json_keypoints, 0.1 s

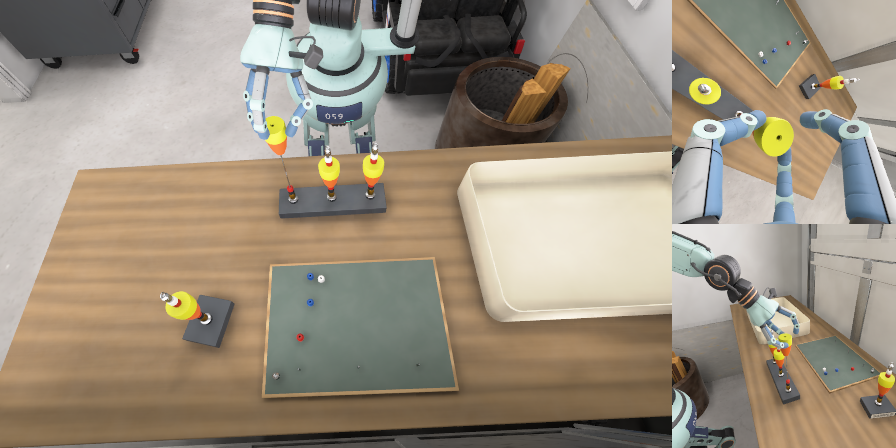R 435 -128 270, 58 -17 -80, 15 -94 31, 46, tips 0 -32 146, 25 15 145, -27 16 147. Base. Camera 842 -24 689, -46 -1 -89, 5 100 -4
{"arm": {"points": [364.9, -108.5, 366.0, 429.6, -97.6, 260.3, 439.6, -159.3, 280.5], "thumb": [0.0, -31.8, 146.2], "index": [25.1, 14.6, 145.3], "middle": [-27.2, 16.4, 146.7]}, "base": [0.0, 0.0, 0.000]}

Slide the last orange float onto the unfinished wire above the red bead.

{"arm": {"points": [365.6, -108.8, 356.8, 430.9, -99.4, 251.8, 440.3, -157.9, 270.9], "thumb": [0.0, -29.8, 145.6], "index": [25.2, 14.6, 145.2], "middle": [-25.1, 13.5, 146.1]}, "base": [-0.2, 0.0, 0.000]}
